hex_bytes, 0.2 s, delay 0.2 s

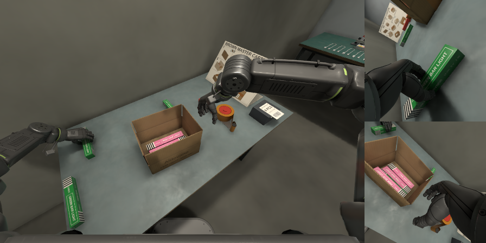R 96 377 337, 12 96 -23, -52 26 81, 56, tips 13 5 105, 18 73 106, 3 74 106, -11 74 102, -23 75 92. L -509 621 380, -13 97 20, -89 -2 -46, 28, tips 13 -18 105, 18 -59 105, 4 -58 105, -11 -56 102, -24 -55 92. Base. Head 0 50. Camera 644, 0 77 64, 100 0 0

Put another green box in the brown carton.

8008008008008008004CC8008008008008008008008008008008008008008008007BF805701800800800D5E800800800800800800800800800800800800800800800800800800800800
